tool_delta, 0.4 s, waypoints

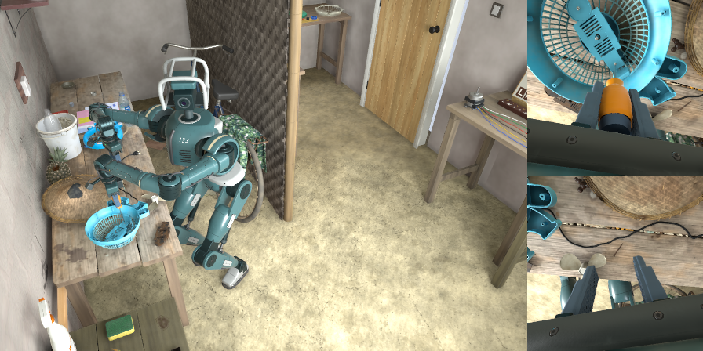R -701 1115 1532, 0 100 0, -66 0 75, 46. L -645 1160 1305, 1 100 2, -41 -2 91, 30. Base. Camera 1349, -1 62 79, 100 1 0

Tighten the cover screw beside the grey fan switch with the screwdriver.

R500500501 L498499500499501400470 B500500500
